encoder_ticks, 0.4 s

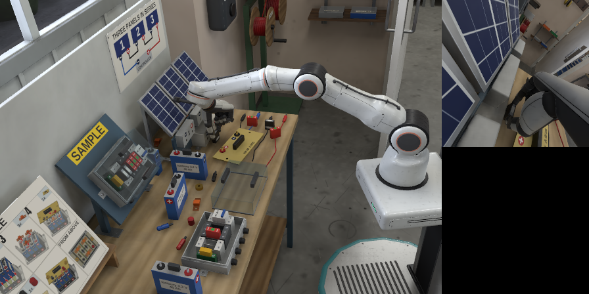R joints 23 58 49 -65 95 76, 689 -404 49, 1 1 -100, -47 -88 -1, 18, tips 22 38 176, 22 93 178, 9 61 100, -14 57 90, -30 56 81. Torso joints 510. Base. Camera 660 1188 1102, 1 -81 -58, -99 5 -9
2305,2707,2606,1303,3128,2913,18,22,38,176,22,93,178,9,61,100,-14,57,90,-30,56,81,510,0,0,2048

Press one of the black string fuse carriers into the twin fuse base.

2305,2683,2580,1285,3181,2859,3,24,66,168,26,66,169,9,61,93,-14,58,83,-30,57,75,510,0,0,2048
